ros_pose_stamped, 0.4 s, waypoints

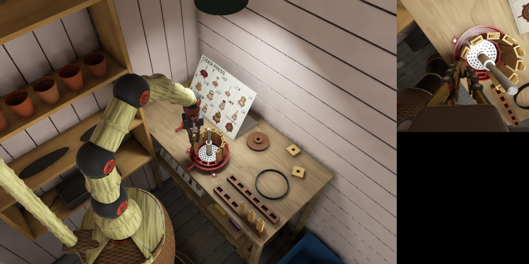R 438 -319 175, -1 1 -100, 9 -100 -1, 13. Base. Camera -497 -314 1442, 61 -2 -79, -9 -99 -5
pose: {position: {x: 0.4382, y: -0.3190, z: 0.1752}, orientation: {x: -0.999, y: -0.046, z: 0.007, w: 0.004}}
gripper: {position: 0.0129}
base: {forward: 0.0000, left: 0.0000, turn_left: 0.000}

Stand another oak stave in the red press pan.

pose: {position: {x: 0.4390, y: -0.3187, z: 0.1685}, orientation: {x: -0.999, y: -0.042, z: 0.003, w: 0.005}}
gripper: {position: 0.0001}
